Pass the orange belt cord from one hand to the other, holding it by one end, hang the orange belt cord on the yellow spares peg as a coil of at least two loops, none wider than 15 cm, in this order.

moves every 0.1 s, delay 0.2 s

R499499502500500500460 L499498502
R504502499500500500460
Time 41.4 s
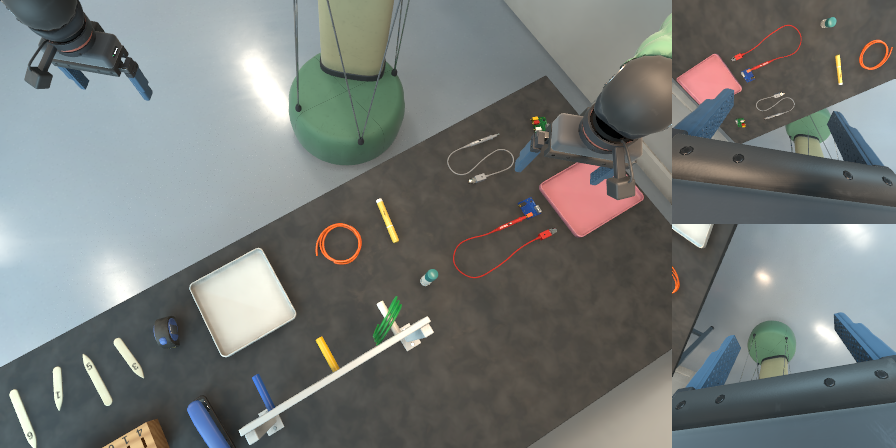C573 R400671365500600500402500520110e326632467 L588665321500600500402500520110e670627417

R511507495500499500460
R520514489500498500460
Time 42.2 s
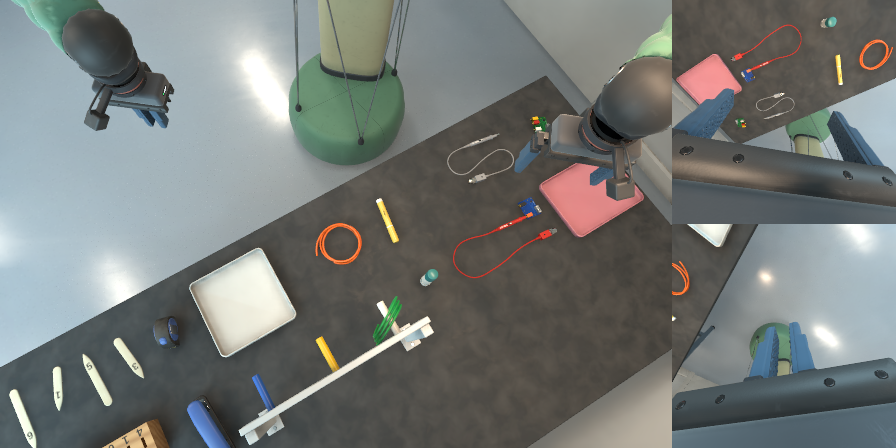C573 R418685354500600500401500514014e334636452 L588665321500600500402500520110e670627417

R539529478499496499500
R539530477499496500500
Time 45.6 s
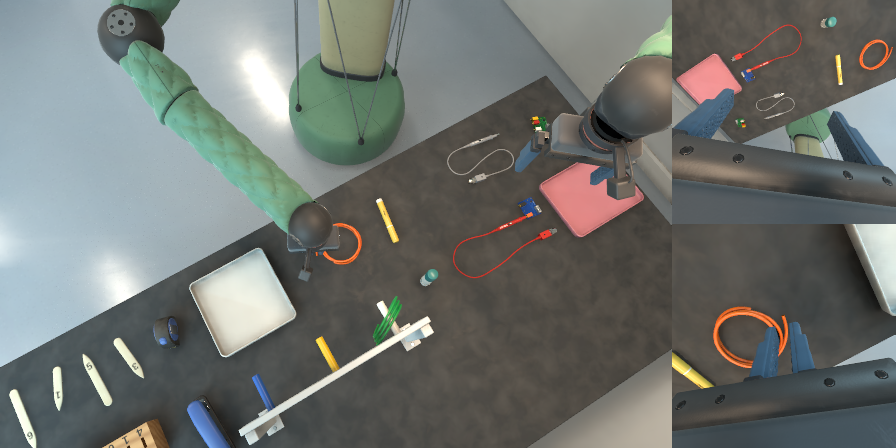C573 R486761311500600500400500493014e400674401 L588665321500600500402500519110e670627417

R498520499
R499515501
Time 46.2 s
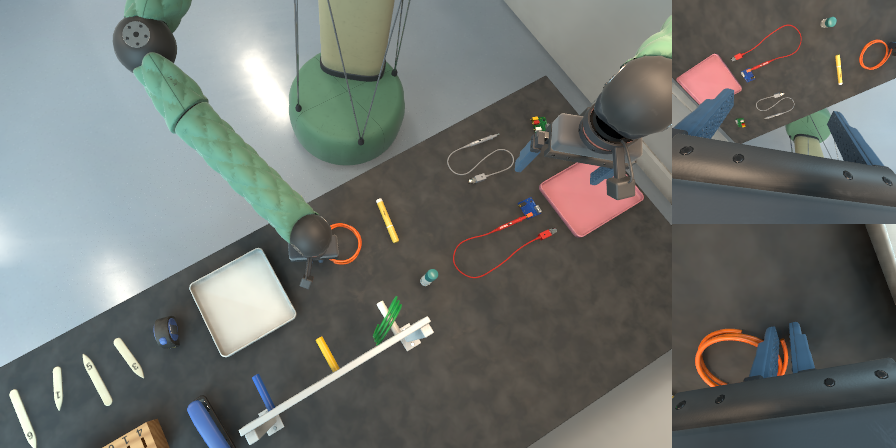C573 R486773309500600500400500492014e404680401 L588664321500600500402500520110e670627417

hold
R496500504
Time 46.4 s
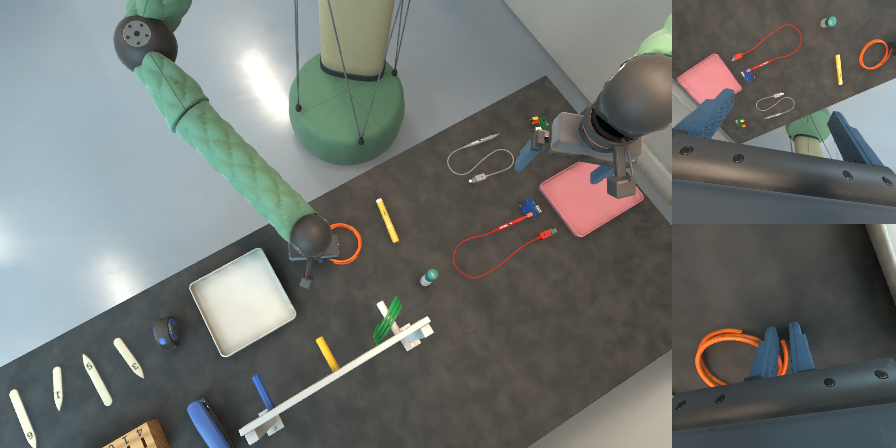C573 R486773309500600500400500492014e404681401 L588664321500600500402500520110e670627417

R493498507501501500500
R491498511
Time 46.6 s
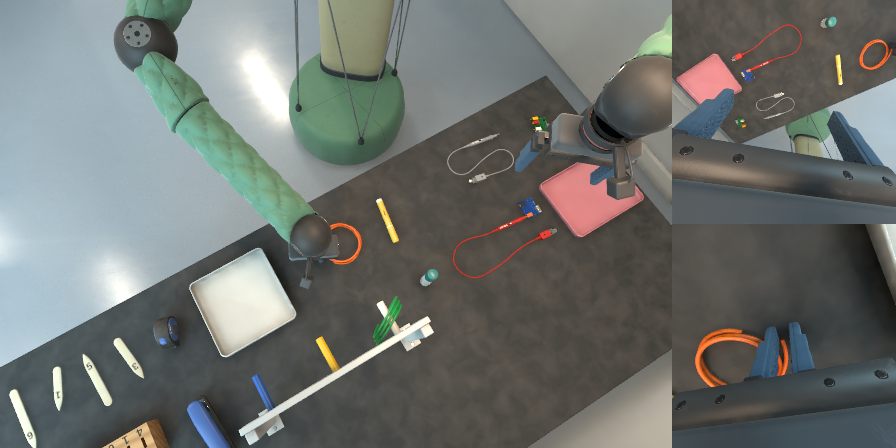C573 R486773309500600500400500492014e404681401 L588665321500600500402500520110e670627416

R493498513500500500500
R496498512
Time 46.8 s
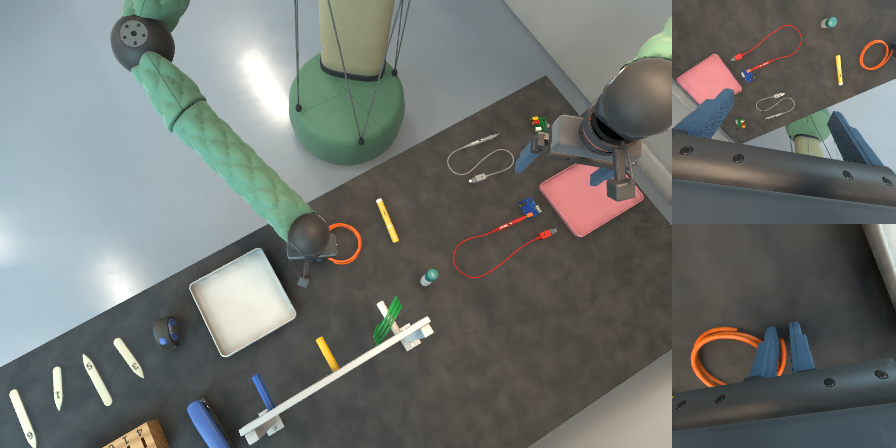C573 R484773310500600501400500493014e402680401 L588665320500600500402500519110e670627416

R498499509
hold
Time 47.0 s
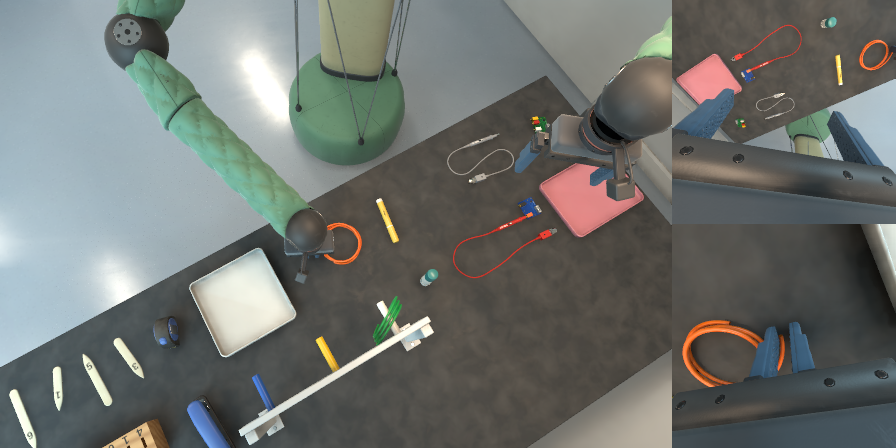C573 R483772313500600500400500493014e400680402 L588665321500600500402500519110e670627417

hold
R500499501500500500486
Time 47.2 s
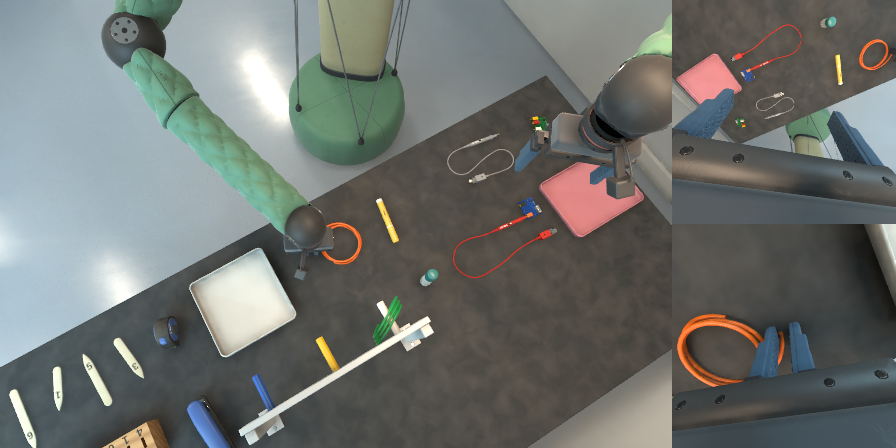C573 R483773314500600500400500493014e398680403 L588664321500600500402500520110e670627417

R500499501
hold
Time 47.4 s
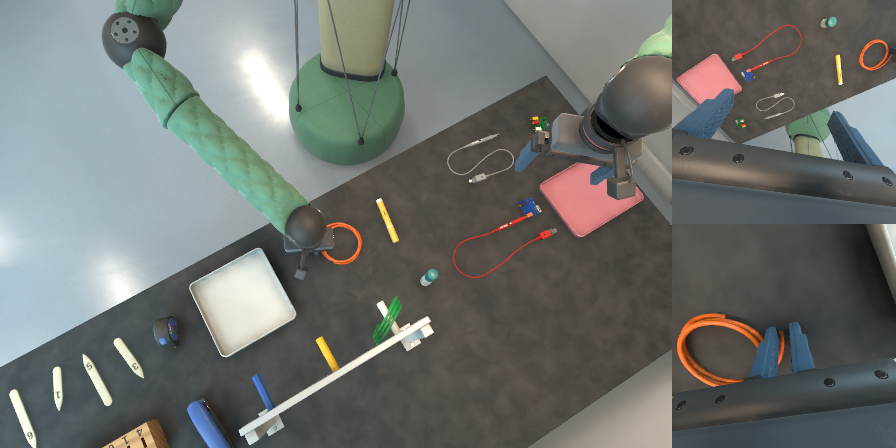C573 R483773314500600500400500493014e398680403 L588665321500600500402500519110e670627417

hold
R499498501
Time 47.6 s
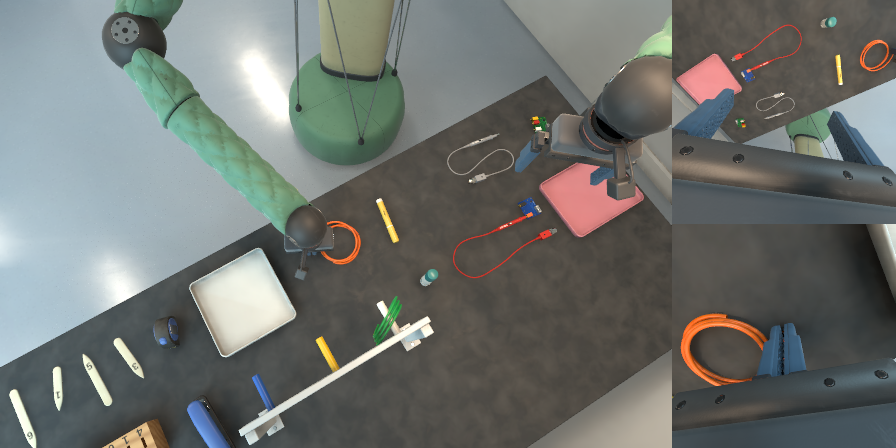C573 R483773314500600500400500493003e398680403 L588665321500600500402500520110e670627417

R499492501
R500484501
R501476501500502500500
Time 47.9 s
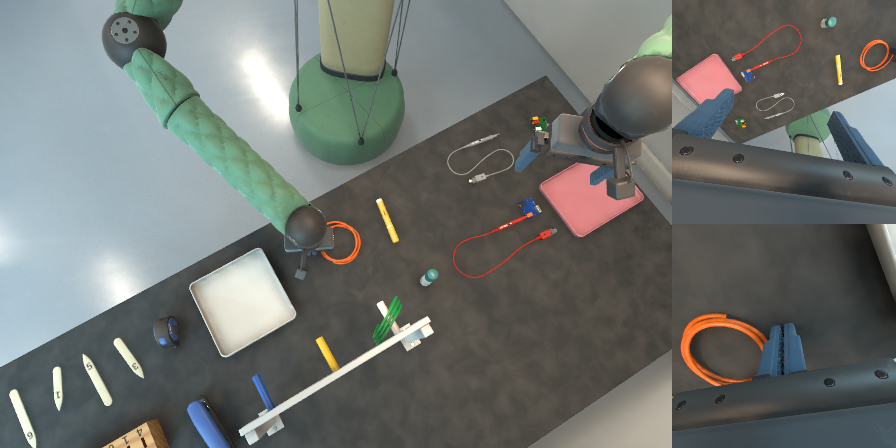C573 R483772314500600500400500493003e398680403 L588665321500600500402500520110e670627417

R502469502500503500500 L498497502500500500460
R504462502500506500500 L493497503499502501460
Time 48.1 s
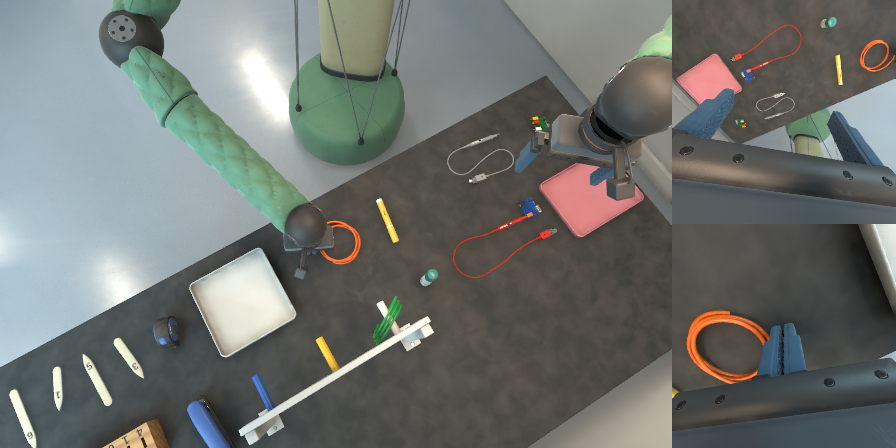C573 R483769314500600500400500493003e398679403 L588665321500600500402500519110e670627417

R506454501500508500500 L487496503497504503460
R507451501500510500500 L479494504496505505460
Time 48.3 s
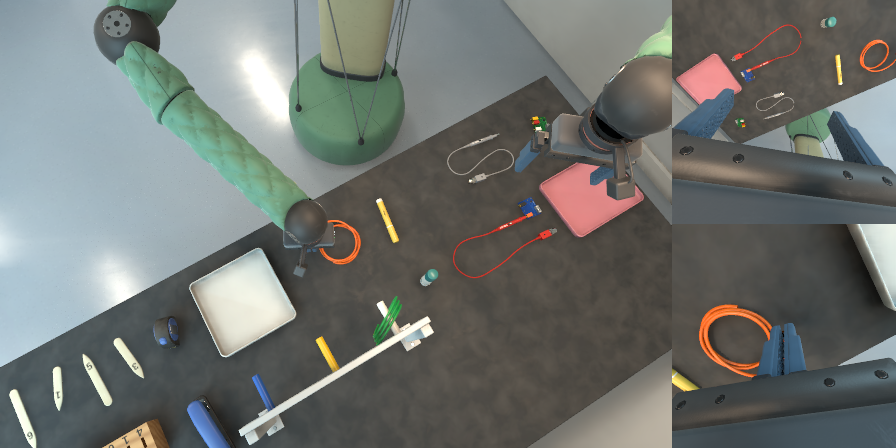C573 R484762314500600500400500496003e397676402 L588664321500600500402500520101e670627417

R507447502500512499500 L473493505495507506460
R506446502500513500500e507476494 L467493505494509508460
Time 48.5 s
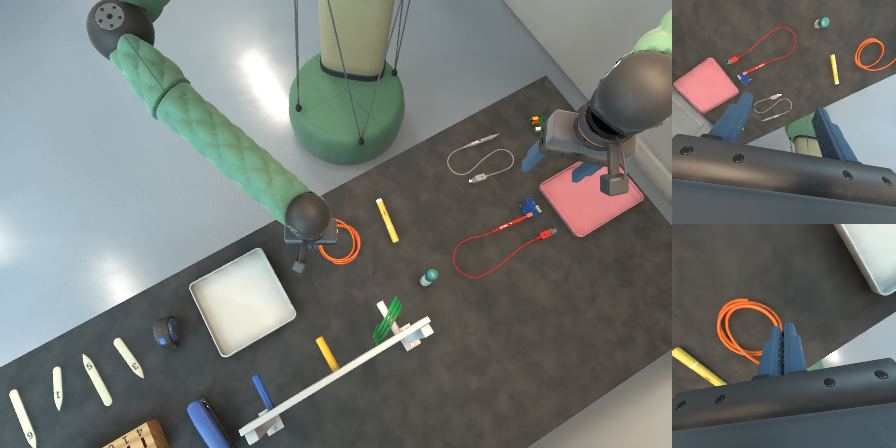C573 R485752314500600500400500503003e396671402 L585664321497600498403498523070e670627417

R506445501500513500500e508474494 L463492506493510509467
R506445501500514500500 L461490506492510509500
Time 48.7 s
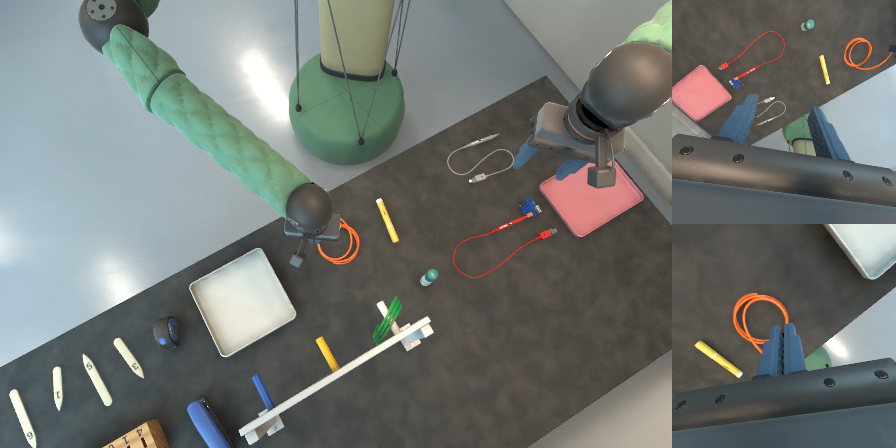C573 R487742314500600500401500512003e395666401 L579663322492600494404494529048e670627416

R505445502501515500500 L461491506491510509500e494502492
R504444502501516500500 L460491506490510509500e494502492
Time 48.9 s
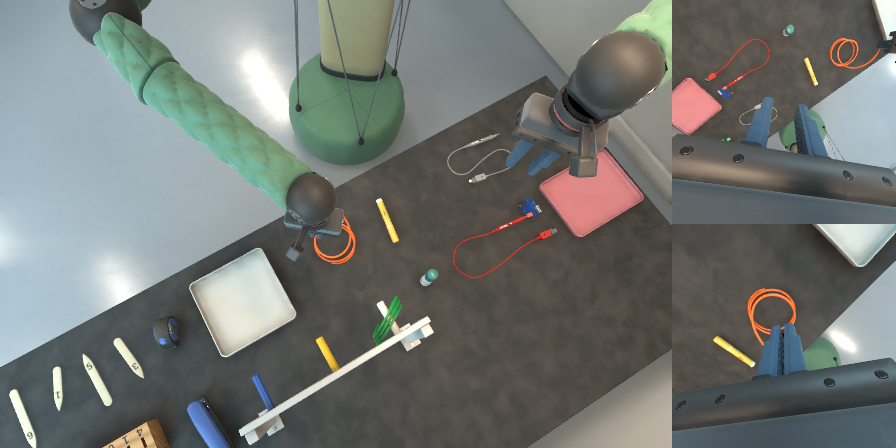C573 R488731314500600500402500521003e395659401 L571662323485598490407490536026e669628416

R503444502500516500500 L460491507490511509500e493503491
R503445502500516500500 L460491507490511508500e492504490
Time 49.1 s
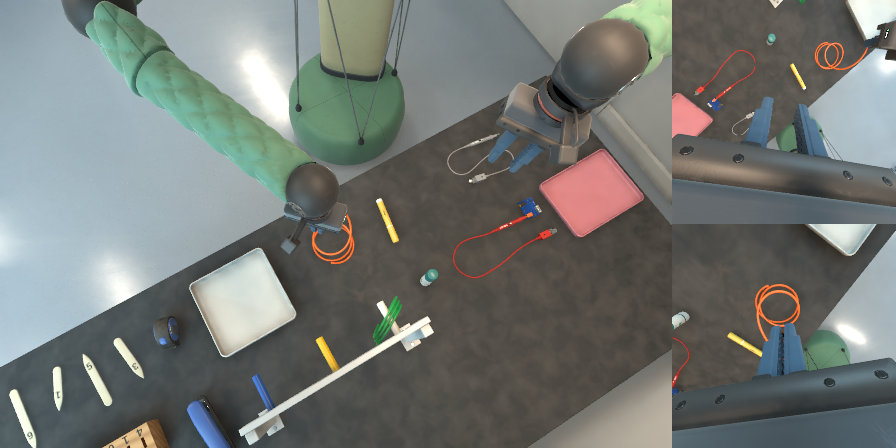C573 R489719315500600500405500532003e395654400 L563660324478596485411487543026e669628415

R503445501500516500500 L460490506490510508500e491504489
R503446501500516500500 L461491506490509508500e491504489
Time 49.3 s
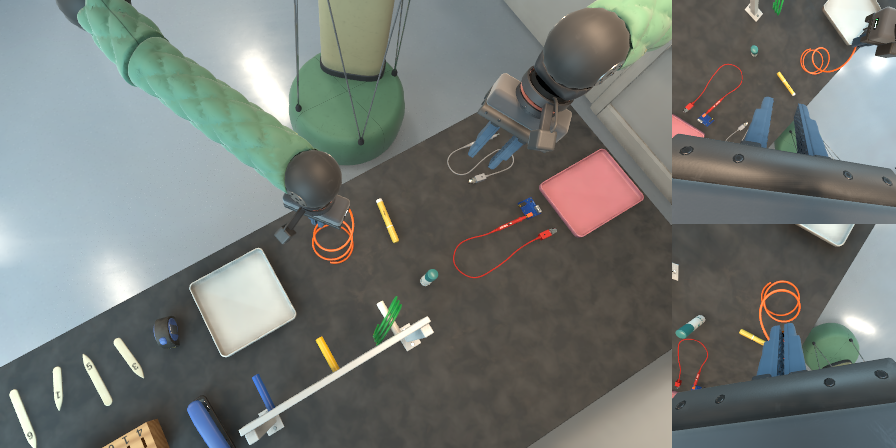C573 R490708315500600500410500543003e395648400 L555658325471594480416485551026e668628414

R503444501500516500500 L460492505489509508500
R504444502500515500500 L460491506488509507500
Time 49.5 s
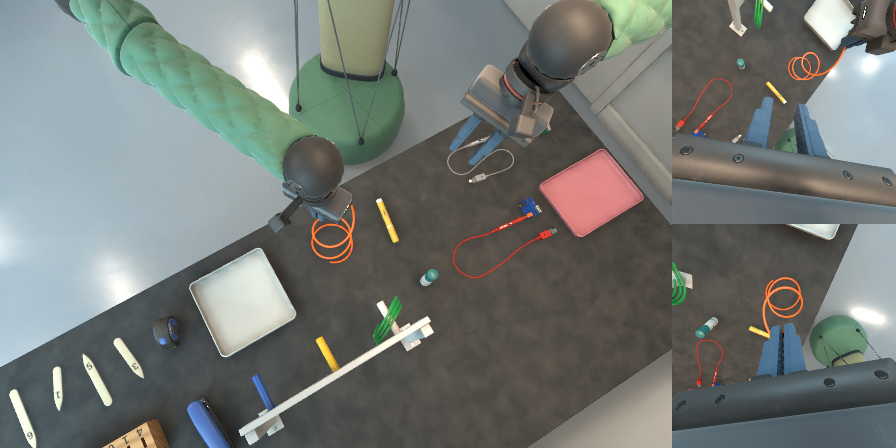C573 R491697315500600500416500554003e396642400 L547657326464590476420484558026e667629413

R504446502500515500500 L461492505488509507500
R503450502500514500500 L461492504488509507500
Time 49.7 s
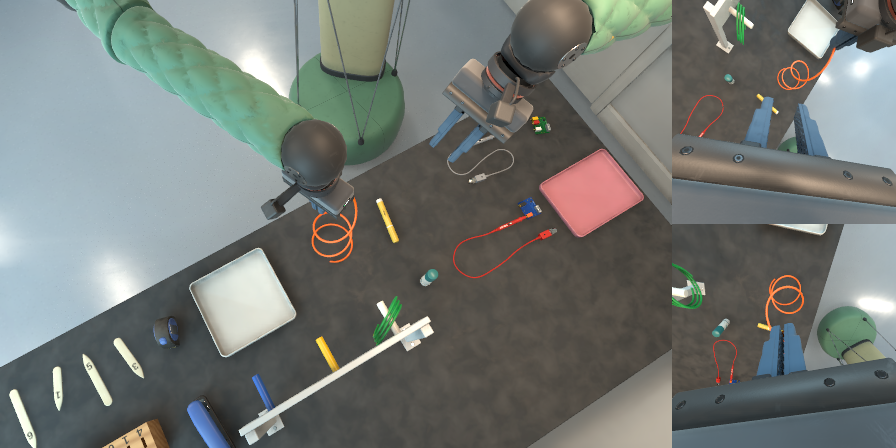C573 R492685315500600500422500563003e397636400 L539655327458586471425485565026e666629412

R502455501500513500500 L461493502488509506500e488504486
R502461502500511500500 L461494500488508506500e485504484
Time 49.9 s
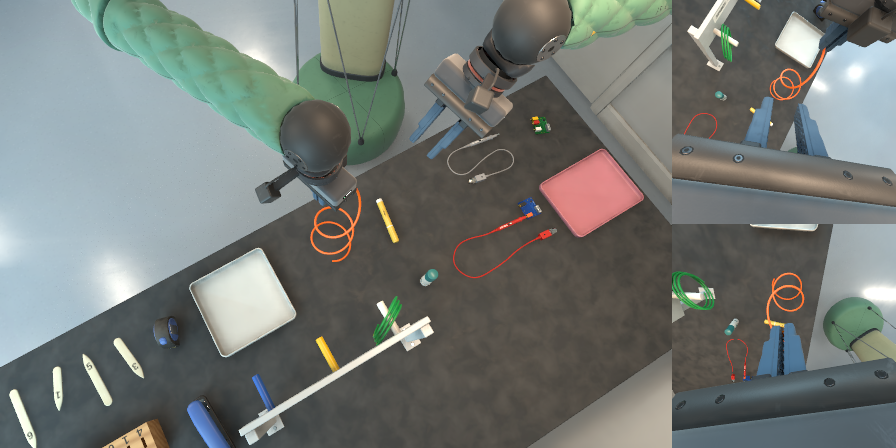C573 R493674315500600500430500571003e398631400 L531654327452581467430487570026e665630410

R501468502500509500500 L463494498488507506500e485506484
R500475502500507500500 L468497496489507505500e484507484
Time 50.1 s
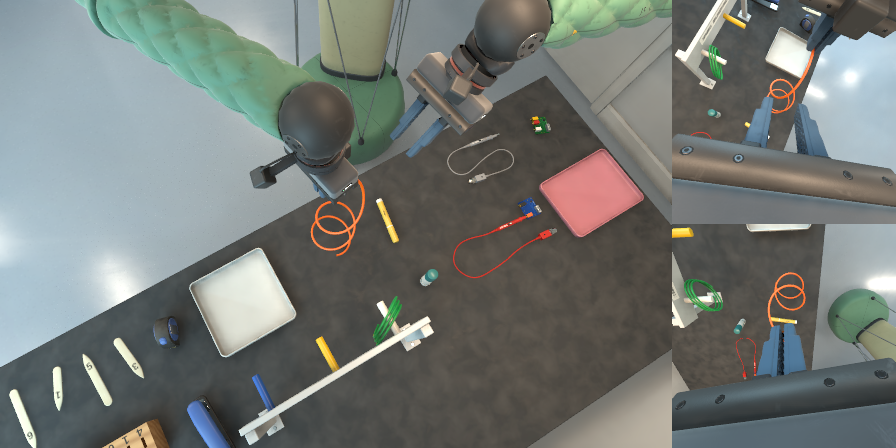C573 R494665315500600500436500577003e400626400 L523653327446576464435491576026e662630407

R500482501500505500500 L474498494491505504500
R500490501 L480499493493504503500
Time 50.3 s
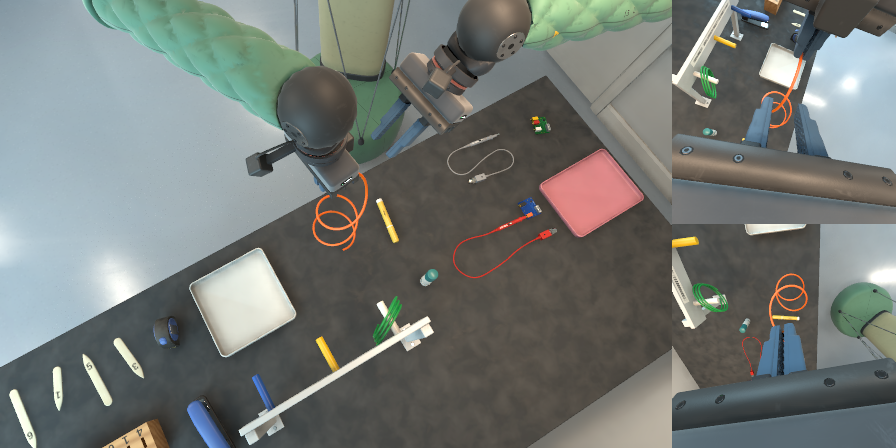C573 R494659315500600500441500581003e401622401 L515652326441571460440495580026e660631404

R500495502499501500500 L486499494495503502500
L493499497497501501500
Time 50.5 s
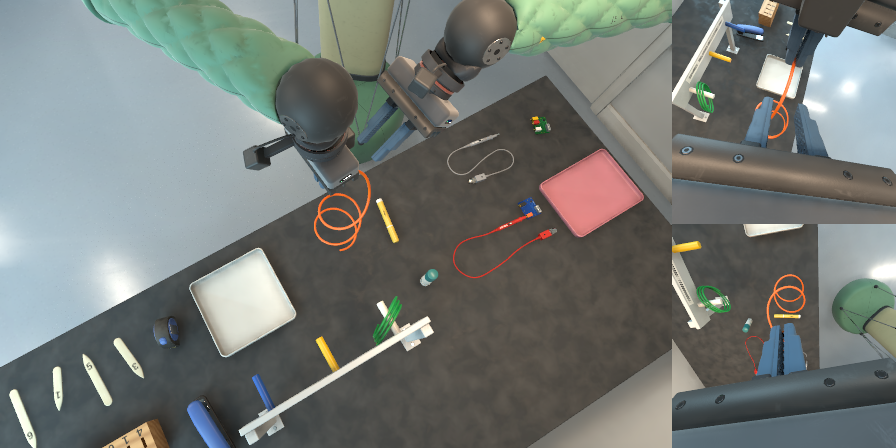C573 R494656315500600500444500583003e402620401 L510652325438567458443498582026e658631402

hold
hold
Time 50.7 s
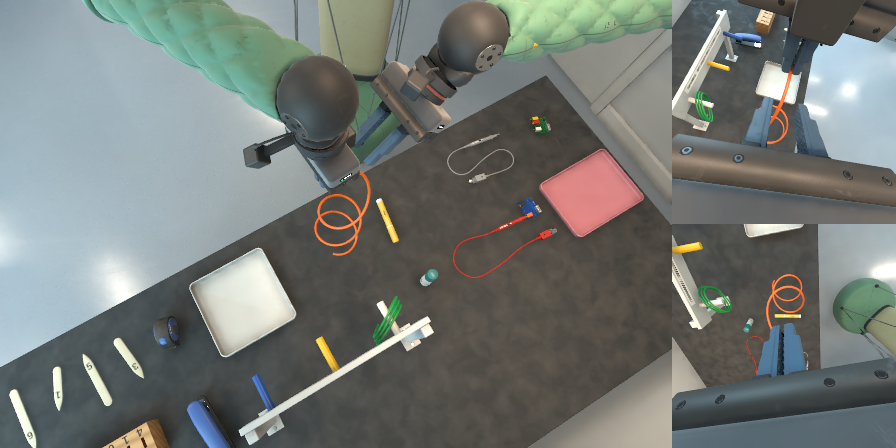C573 R494656315500600500444500583003e402620401 L508653323437565458444500583026e656632401

hold
hold
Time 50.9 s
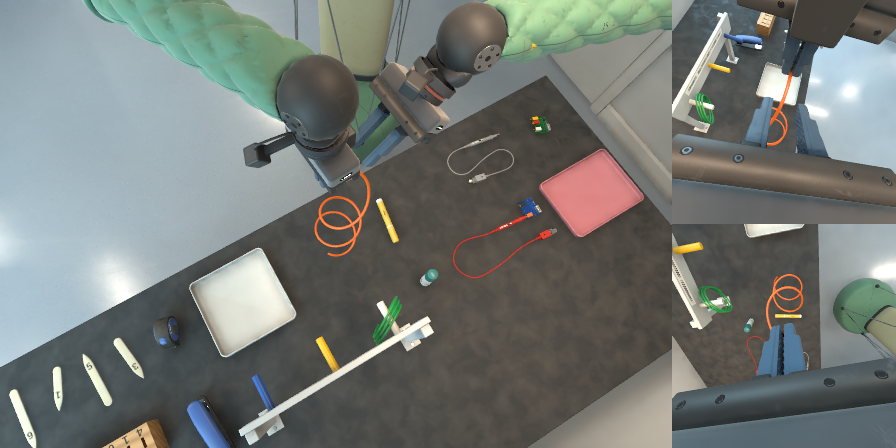C573 R494656315500600500444500583003e402620401 L508652323437564457444500583026e656632401

hold
L498498502
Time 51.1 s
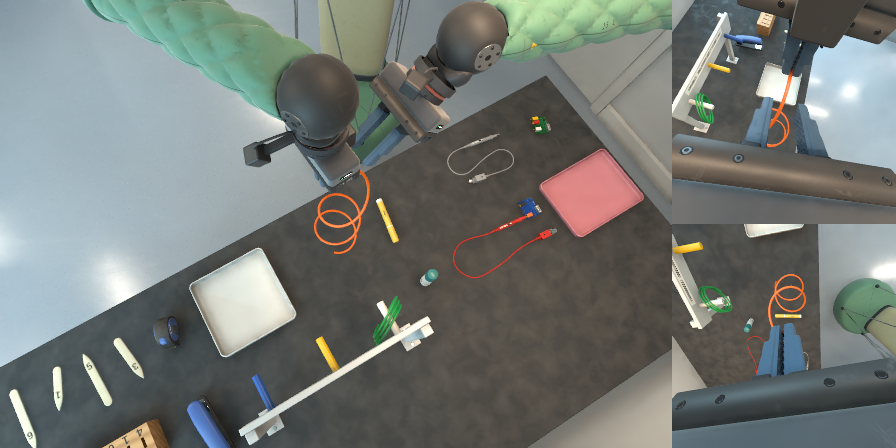C573 R494656315500600500444500583003e402620401 L508652323437564457444500583026e656632401

L498498503
L498497503
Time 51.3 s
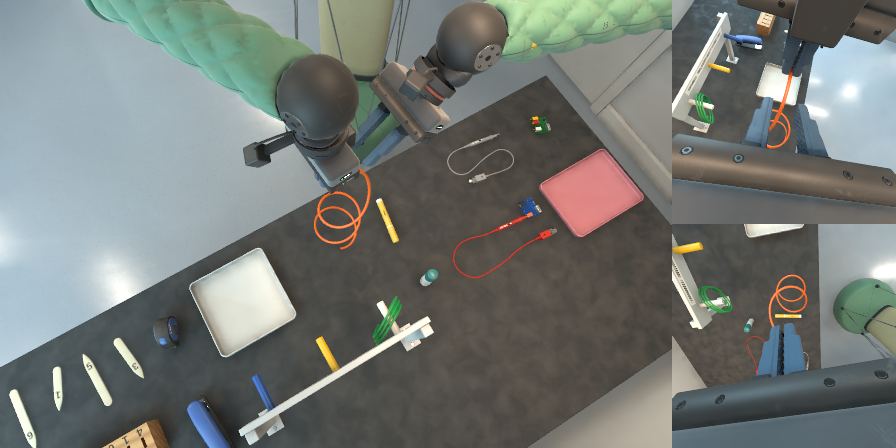C573 R494656315500600500444500583003e402620401 L508652323437564457444500583026e656632401

hold
hold
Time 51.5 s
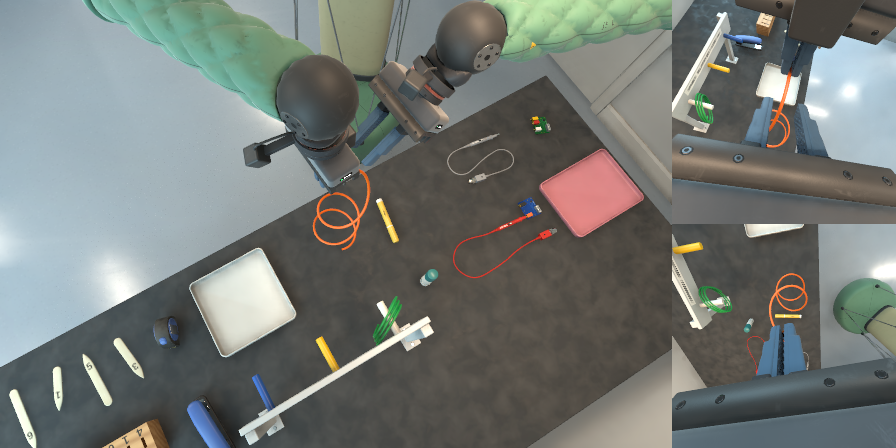C573 R494656315500600500444500583003e402620401 L508652323437564457444500583026e656632400

hold
hold
